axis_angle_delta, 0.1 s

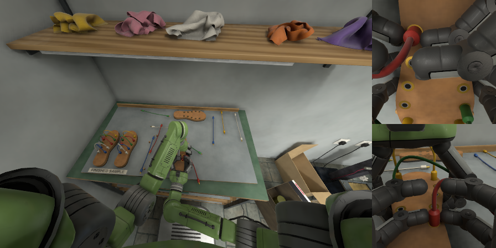R 398 42 63, 99 -10 -3, -10 -99 0, 12, tips 19 -13 131, 18 14 131, -18 14 131, -18 -13 131. L 433 62 27, 3 0 -100, -3 100 0, 61, tips 19 40 143, 18 -37 136, -18 -45 145, -18 49 147. Base. Camera 107 5 729, 62 4 -78, 6 -100 0

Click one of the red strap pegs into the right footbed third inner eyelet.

right position: 0.0 0.0 0.0; gripper: 0.4; thumb: 0.0 0.3 0.0; index: 0.0 -0.5 0.0; middle: 0.0 -0.5 0.0; ring: 0.0 0.1 0.0
left position: 0.0 0.0 0.0; rotation: -0.52 0.85 0.13 0.3; gripper: 4.6; thumb: 0.0 -2.9 -0.8; index: 0.0 3.5 -1.7; middle: 0.0 4.4 -1.0; ring: 0.0 -4.7 -1.1
base: 0.0 0.0 0.0
